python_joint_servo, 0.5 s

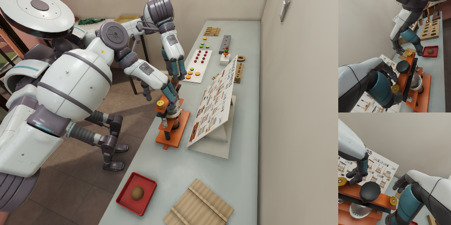R joints 142 64 -79 124 72 -105 82, 655 -307 281, 0 0 -100, 87 -49 0, 80, tips 21 8 153, 34 107 154, 9 108 154. L joints 128 22 -67 98 85 -77 16, 708 -145 281, 0 0 -100, -48 88 0, 33, tips 27 -31 153, 34 -86 155, 8 -83 154. Torso joints 286. Base. Camera 756 -737 697, -11 66 -74, 99 4 -11
right.servo_j([2.472, 1.125, -1.377, 2.165, 1.259, -1.830, 1.426])
right.gripper.move(0.080)
right.move_thumb(0.021, 0.008, 0.153)
right.move_index(0.034, 0.107, 0.154)
right.move_middle(0.009, 0.108, 0.154)
left.servo_j([2.238, 0.377, -1.172, 1.717, 1.489, -1.351, 0.285])
left.gripper.move(0.033)
left.move_thumb(0.027, -0.031, 0.153)
left.move_index(0.034, -0.086, 0.155)
left.move_middle(0.008, -0.083, 0.154)
torso.move(0.286)
base.move(0.000, 0.000, 0.000)

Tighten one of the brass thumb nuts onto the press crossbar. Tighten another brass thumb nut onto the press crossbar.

right.servo_j([2.568, 1.109, -1.351, 2.117, 1.329, -1.930, 1.434])
right.move_index(0.034, 0.108, 0.154)
left.servo_j([2.296, 0.384, -1.108, 1.674, 1.576, -1.421, 0.220])
left.gripper.move(0.073)
left.move_thumb(0.021, -0.008, 0.153)
left.move_index(0.034, -0.106, 0.154)
left.move_middle(0.009, -0.106, 0.154)
